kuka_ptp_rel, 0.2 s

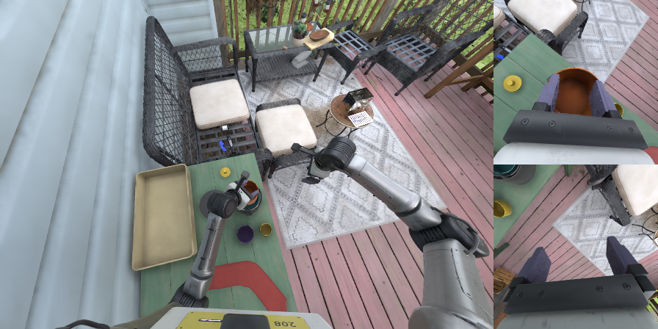R joints 42 48 -54 115 -122 91 -21, 470 -233 285, 14 8 -99, 96 -27 11, 94. L joints -9 -8 -19 116 13 -69 149, 405 1 196, 51 -52 -68, -71 -71 0, 53. Torso joints 548. Base. Camera 219 2 873, 40 1 -92, 4 -100 0

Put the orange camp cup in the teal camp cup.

L: PTP_REL {A1 -0.59, A2 0.11, A3 -0.01, A4 -0.76, A5 0.11, A6 1.27, A7 -0.43}
L: GRIP(60.6)
